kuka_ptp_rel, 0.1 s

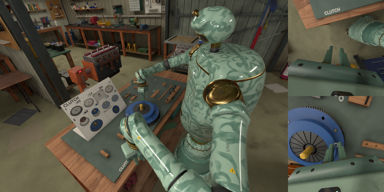R joints 53 43 -62 107 101 -118 96, 426 -213 97, 1 0 -100, -1 -100 0, 14. L joints 64 78 -62 127 121 -113 32, 347 349 208, 0 0 -100, -79 -62 0, 21. Torso joints 418. Base. Camera 249 629 750, 16 -79 -59, -99 -14 -7

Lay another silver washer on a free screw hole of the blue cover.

R: PTP_REL {A1 -0.56, A2 0.27, A3 -1.49, A4 4.22, A5 -0.22, A6 -0.38, A7 1.10}
R: GRIP(9.3)
L: PTP_REL {A1 0.03, A2 -0.02, A3 -0.01, A4 0.06, A5 0.03, A6 -0.06, A7 0.11}
